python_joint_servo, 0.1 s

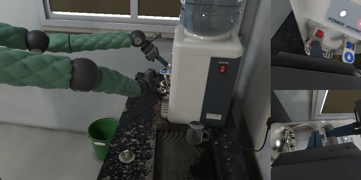R joints 75 19 -119 53 -45 -56 -133, 1144 -179 193, 97 8 21, -22 22 95, 2. L joints 65 -7 -44 36 -140 46 -5, 1143 -180 241, 60 -42 -68, -57 -82 0, 0. Torso joints 796. Camera 326 -1082 825, 48 70 -53, 82 -57 0
right.servo_j([1.313, 0.338, -2.082, 0.920, -0.781, -0.975, -2.313])
right.gripper.move(0.002)
left.servo_j([1.131, -0.127, -0.777, 0.635, -2.436, 0.802, -0.093])
left.gripper.move(0.000)
torso.move(0.796)

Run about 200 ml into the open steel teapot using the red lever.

right.servo_j([1.313, 0.337, -2.082, 0.919, -0.783, -0.976, -2.313])
right.gripper.move(0.000)
left.servo_j([1.133, -0.130, -0.777, 0.624, -2.435, 0.799, -0.097])
